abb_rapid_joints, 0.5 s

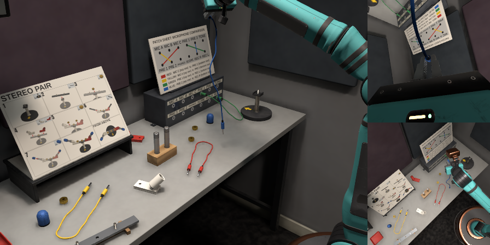R joints 40 -3 71 -31 66 36, 496 -505 553, 21 -79 -57, 97 25 1, 13. Base. Camera 738 858 790, -9 -89 -45, -99 11 0
MoveAbsJ [40.2,-2.9,70.8,-30.9,66.0,36.2], vmax, fine, tool0;
g_MoveTo 12.6;
Set_base [0.0,0.0,0.0];

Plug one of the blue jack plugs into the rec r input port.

g_MoveTo 0.0;
